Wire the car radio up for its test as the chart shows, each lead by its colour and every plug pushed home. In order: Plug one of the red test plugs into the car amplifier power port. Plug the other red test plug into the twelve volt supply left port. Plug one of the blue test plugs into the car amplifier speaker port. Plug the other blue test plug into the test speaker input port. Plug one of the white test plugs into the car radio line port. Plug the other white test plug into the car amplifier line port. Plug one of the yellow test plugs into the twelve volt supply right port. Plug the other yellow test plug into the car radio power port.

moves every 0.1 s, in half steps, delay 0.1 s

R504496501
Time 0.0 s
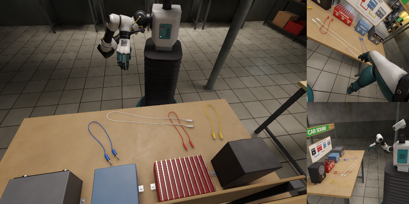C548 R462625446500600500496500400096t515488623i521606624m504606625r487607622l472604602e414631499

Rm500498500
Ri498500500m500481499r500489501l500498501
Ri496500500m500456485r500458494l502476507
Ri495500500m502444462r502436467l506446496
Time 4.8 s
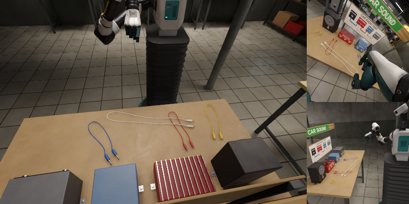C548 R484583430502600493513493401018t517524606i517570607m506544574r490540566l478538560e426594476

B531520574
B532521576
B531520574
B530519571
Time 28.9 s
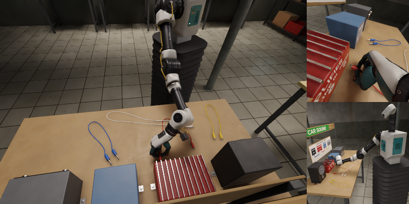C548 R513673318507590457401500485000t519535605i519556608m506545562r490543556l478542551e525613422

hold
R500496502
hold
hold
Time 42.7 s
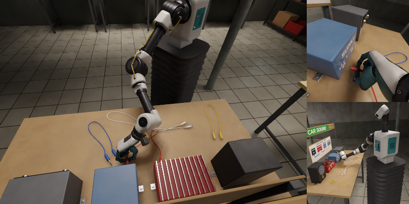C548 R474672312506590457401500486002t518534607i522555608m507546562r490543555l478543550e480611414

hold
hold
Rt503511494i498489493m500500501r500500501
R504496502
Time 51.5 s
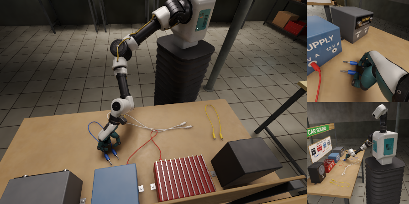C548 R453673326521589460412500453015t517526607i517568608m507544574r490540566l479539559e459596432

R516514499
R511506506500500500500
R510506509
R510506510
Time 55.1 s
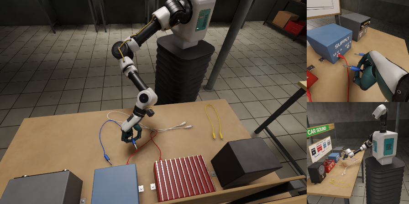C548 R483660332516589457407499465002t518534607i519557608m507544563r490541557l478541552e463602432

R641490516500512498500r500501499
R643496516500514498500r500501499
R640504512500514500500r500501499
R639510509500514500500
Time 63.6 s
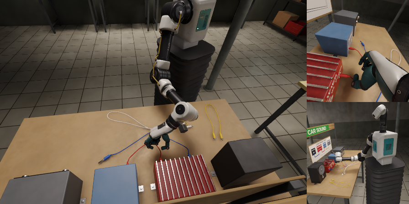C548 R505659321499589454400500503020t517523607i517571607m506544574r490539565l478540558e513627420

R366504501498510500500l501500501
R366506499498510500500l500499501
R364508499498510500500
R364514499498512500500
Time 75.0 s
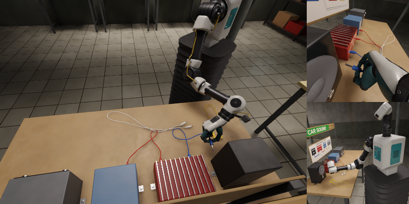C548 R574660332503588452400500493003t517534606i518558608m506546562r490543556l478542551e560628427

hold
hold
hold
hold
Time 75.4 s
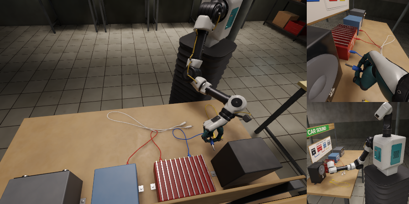C548 R575660332503588452400500493003t517534606i518558608m506546562r490543556l478542551e560628427

hold
R524500516500494500500
R548508531502486500500
R572526541502480500500
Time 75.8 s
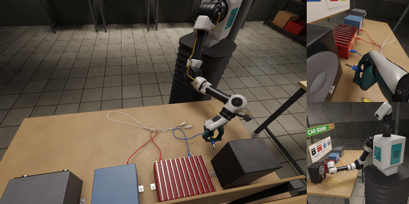C548 R577660334505588452400500491003t517534606i518558608m506546562r490543556l478542551e561629428

R580540537500478500500
R562550515500484500500
R530546488500492500500
R510528482t503510497i503488492l500499500
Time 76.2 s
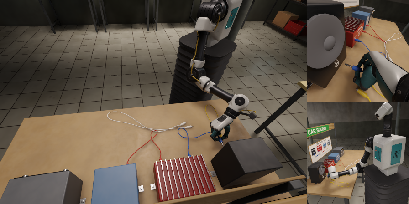C548 R591669339510588454402500478003t517534606i518558608m506546562r490543556l478542551e570634436

R502510490t503512495i503486490
R500500500t503511495
Rt503508497i501489492
hold
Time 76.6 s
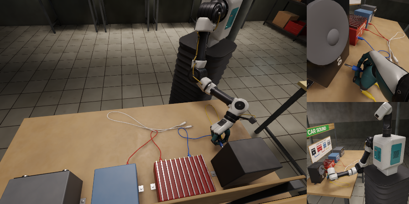C548 R591672337511588454403500478003t518534606i520558608m506546562r490543556l478542551e572633435

hold
Ri499488492
hold
hold
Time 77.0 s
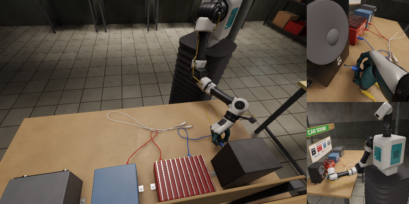C548 R592672337511588454403500478003t518534606i523558608m506546562r490543556l478542551e572634435

hold
R504498496500508500500
R506500492500516500500
R508502488500520500500
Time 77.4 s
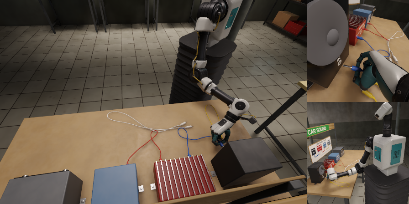C548 R592672336509588453402500481003t518534606i523558608m506546562r490543556l478542551e573633434

R506502490500520502500
R504500490500514502500
R504498490t504509497
R502496490
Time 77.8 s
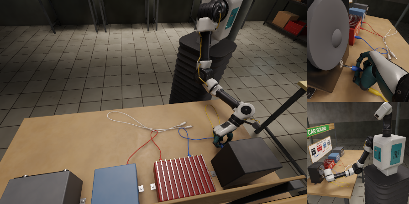C548 R593673333503588453400499493003t518534606i523558608m506546562r490543556l478542551e580631430

R502496492
R502496492
R502496492
R502494494
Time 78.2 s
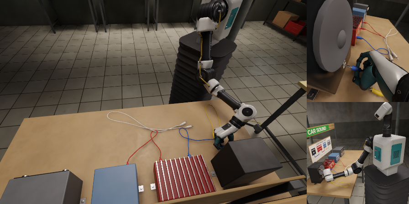C548 R593673331503588453400499493003t519533606i523558608m506546562r490543556l478542551e582630428

R500492498
R500490498
R500490496
Rt503511496i498487491
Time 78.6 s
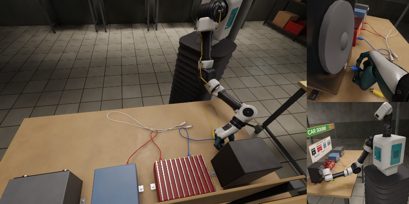C548 R593673330503588453400499493003t519533606i523558608m506546562r490543556l478542551e582629427

Rt504513494i499485489
Rt504515492i500484487
Rt506518491i503484488
Rt506520489i504483487
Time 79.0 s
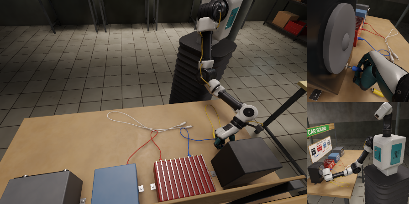C548 R593672330503588453400499492003t518533606i519557607m506546562r490543556l478542551e582629427

Rt506522488i505481486
hold
R500496498
R500494494
R502494490
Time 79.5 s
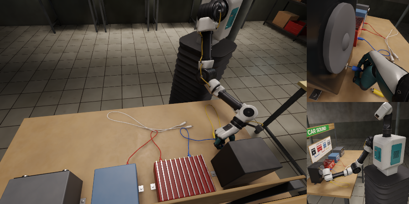C548 R593672330503588453400499492003t518534606i519557607m506546562r490543556l478542551e582629427

R500494486
R502494484
R502494486
R504494484
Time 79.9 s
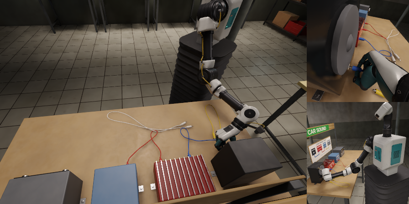C548 R594672328503588453400499492003t517534606i519557607m506546562r490543556l478542551e584628425

R504494482
R506492480
R506492476
R506492478
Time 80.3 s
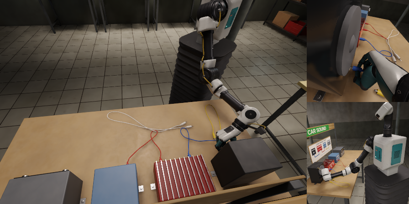C548 R594672326503588453400499492003t517534606i519557607m506546562r490543556l478542551e585626423

R506492484
hold
R506492490
hold
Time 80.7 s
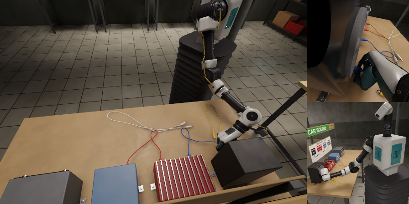C548 R594672324503588453400499493003t517534606i519557607m506546562r490543556l478542551e586625422

R506494488
R504494488
hold
R502494490
R502494498
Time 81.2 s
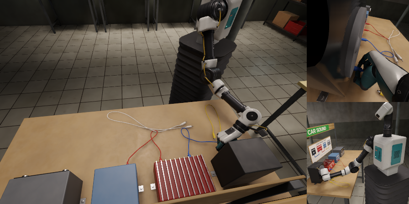C548 R594672324503588453400499492003t517534606i519557607m506546562r490543556l478542551e586625422

R500494502
R500496504
R500496506
hold
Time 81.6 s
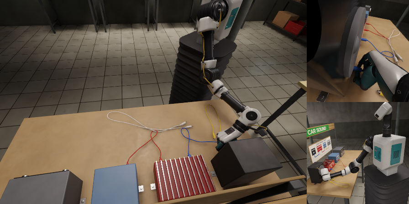C548 R594672325503588453400499492003t517534606i519557607m506546562r490543556l478542551e585626423

R500496504
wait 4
R498496504
hold
hold
Rt503512495i502490494
R498494504t499500500i500499500
R498492504t500498500i500502500
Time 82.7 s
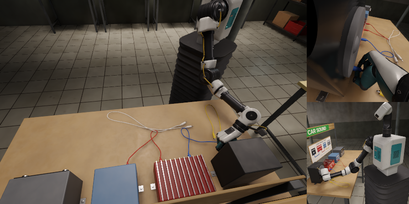C548 R594672325503588453400499492003t518533606i519557607m506546562r490543556l478542551e585626423

R498490506t501495501i500504499
R498476510t500489499i499511499m500499503r500499502l500499501
R500460514500498498500t497480503i497524504m500498507r500500504l501497503
R502452522500488498500t497484507i497520508m500498507r500499504l501498505
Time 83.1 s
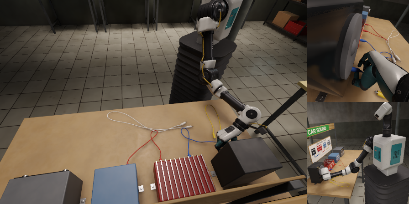C548 R594669326503588453400500492015t517525607i518565607m506545564r490542557l478541551e584627423

R504456530500474500500t497488507i498514507m500499507r500498507
R510468544500458502500t498496504m500500505
R517480558500442500500m500500504r500499504l500501503
R523490568502434500500r500500502
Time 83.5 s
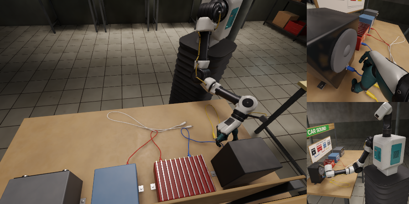C548 R595662333513588455404500471038t514510614i515584615m506543572r490540564l478539556e575631429

R527496570502430500500t501500500l500500502
R531502570500430500500r500500501l500500501
R533508570500432500500l501500501
R533510570500430500500l501500501
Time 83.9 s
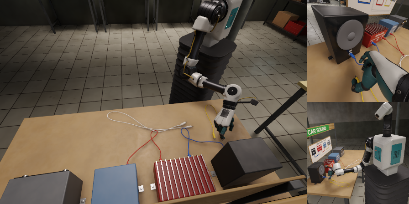C548 R602662348533589468430500429038t515511614i515584615m506543574r490540566l478540558e558635443

R533512568502430500500
R533514568502430500500l500499501
R533514566500432500500
R533516562500432500500
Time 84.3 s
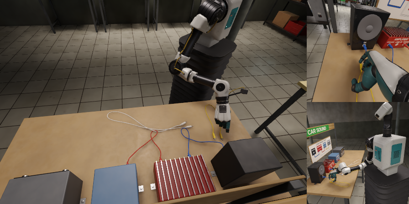C548 R608665363543589487472500404038t515511614i515584615m506543574r490540566l479539559e543633452

R531518556502432500500
R524516542502440500500
R516514528500452500500
R510508514500472500500
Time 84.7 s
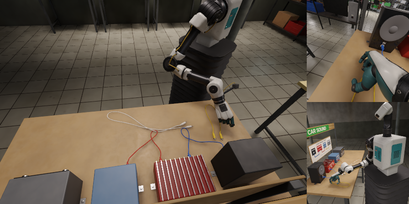C548 R614669374544590507516500401038t515511614i515584615m506543574r490540566l478539560e533628453

hold
hold
hold
hold
hold
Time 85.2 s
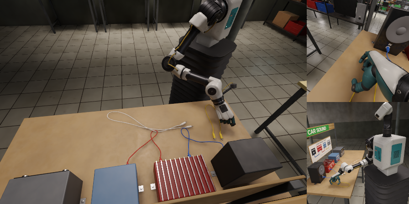C548 R614669375543590511524500403038t515511614i515584615m506543574r490540566l478539560e531626452

R502500496
R504500496
hold
R504498500
hold
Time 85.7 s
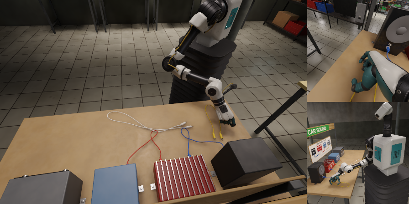C548 R615670375543590511524500403038t515511614i515584615m506543574r490540566l478539560e531627451

hold
hold
B498498500
B495493500
B492488500
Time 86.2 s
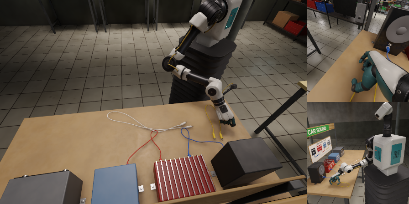C548 R614670375543590511524500403038t515511614i515584615m506543574r490540566l478539560e531627451

B489483500
B486479500
B483475500
B480472500
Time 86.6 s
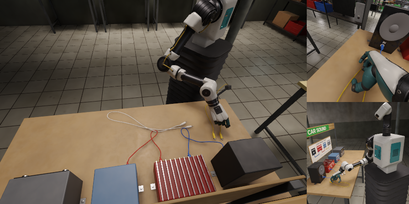C548 R605670372543590511524500403038t515511614i515584615m506543574r490540566l478539560e522626449

B478469500
B478467499
B477465499
B476465500
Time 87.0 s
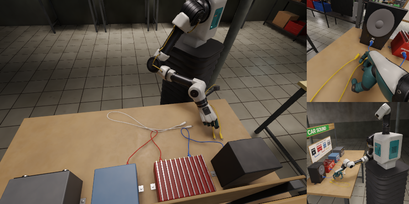C548 R588670370543590511524500403038t515511614i515584615m506543574r490540566l478539560e507626447

B476465500
B476466500
B478467500
B479469500
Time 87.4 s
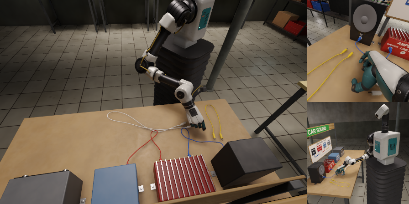C548 R570670367543590511524500403038t515511614i515584615m506543574r490540566l478539560e489627444

B481473500
B483476500
B486480500
B489484500
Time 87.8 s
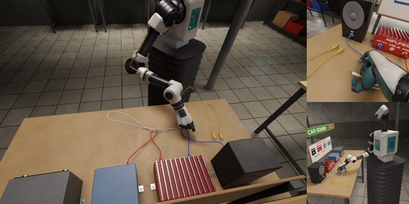C548 R556670365543590511524500403038t515511614i515584615m506543574r490540566l478539560e475627442

B493489500
B496494499
hold
hold
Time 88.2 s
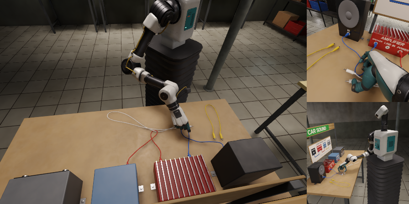C548 R551670364543590511524500403038t515511614i515584615m506543574r490540566l478539560e469627441

hold
hold
hold
R498502526
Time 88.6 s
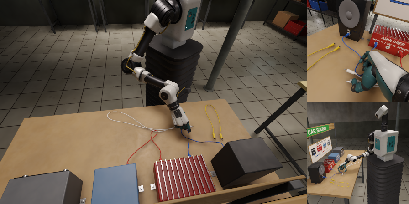C548 R552670364543590511524500403038t515511614i515584615m506543574r490540566l478539560e468627441

R496504554
R495510570
R497514564
R500522540
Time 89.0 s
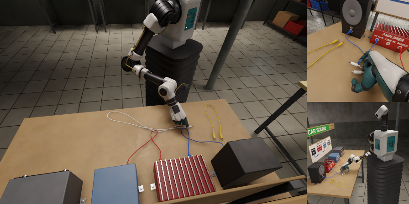C548 R550672374543590510524500403038t515511614i515584615m506543574r490540566l478539560e467627449

R500526514
R502526500
R502520500
R496510512
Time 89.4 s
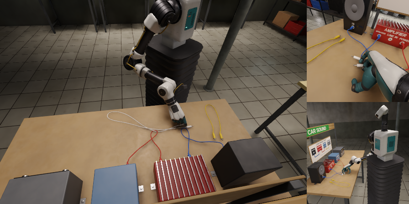C548 R550677377543590510524500403038t515511614i515584615m506543574r490540566l478539560e468629455

R490502522
R486500526
R486500526
R486500526
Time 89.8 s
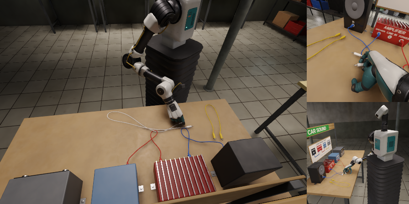C548 R547678381543590510524500403038t515511614i515584615m506543574r490540566l478539560e467628459

R488498524
R494492514t500499501
R500484504
R504472498t500499500
